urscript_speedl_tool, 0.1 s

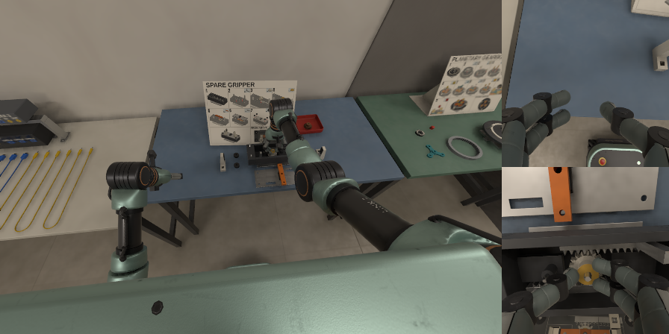R 105 663 526, 0 100 0, -99 0 -11, 13, tips 0 -15 145, 12 15 146, -12 15 147. L -300 582 330, -5 88 48, 100 0 10, 31, tips 0 24 145, 12 -24 146, -12 -24 146. Base. Camera 1530, 0 84 54, 100 0 0

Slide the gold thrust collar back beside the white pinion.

speedl(in_tool([-0.008, 0.006, 0.020, 0.00, 0.00, 0.00]), a=5) # right
rq_move(255) # right
set_thumb([0.000, 0.000, 0.000]) # right
set_index([0.000, 0.000, 0.000]) # right
set_middle([0.000, 0.000, 0.000]) # right
speedl(in_tool([0.000, 0.000, 0.000, 0.00, 0.00, 0.00]), a=5) # left
rq_move(191) # left
set_thumb([0.000, 0.000, 0.000]) # left
set_index([0.000, 0.000, 0.000]) # left
set_middle([0.000, 0.000, 0.000]) # left
set_base([0.000, 0.000, 0.00])
